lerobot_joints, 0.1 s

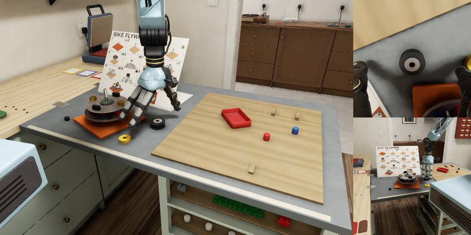R joints 33 47 29 107 -36 36 -127, 686 -115 55, -1 1 -100, -83 56 1, 152, tips 0 -93 176, 30 122 159, 0 90 178, -30 124 157. Torso joints 548. Camera -69 -413 474, 84 25 -48, 28 -96 -2
{"j1.pos": 32.8, "j2.pos": 46.5, "j3.pos": 29.2, "j4.pos": 107.1, "j5.pos": -35.7, "j6.pos": 36.5, "j7.pos": -127.4, "grip.pos": 100, "thumb_x.pos": 0.0, "thumb_y.pos": -92.6, "thumb_z.pos": 176.3, "index_x.pos": 30.3, "index_y.pos": 122.5, "index_z.pos": 159.0, "middle_x.pos": 0.0, "middle_y.pos": 90.5, "middle_z.pos": 178.2, "ring_x.pos": -30.3, "ring_y.pos": 124.5, "ring_z.pos": 156.9, "t1.pos": 548.4}

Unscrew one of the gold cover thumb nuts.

{"j1.pos": 33.0, "j2.pos": 46.1, "j3.pos": 29.5, "j4.pos": 107.1, "j5.pos": -35.4, "j6.pos": 36.9, "j7.pos": -127.6, "grip.pos": 97, "thumb_x.pos": 0.0, "thumb_y.pos": -84.7, "thumb_z.pos": 176.4, "index_x.pos": 30.3, "index_y.pos": 124.9, "index_z.pos": 156.7, "middle_x.pos": 0.0, "middle_y.pos": 82.8, "middle_z.pos": 178.2, "ring_x.pos": -30.3, "ring_y.pos": 124.6, "ring_z.pos": 156.8, "t1.pos": 548.4}
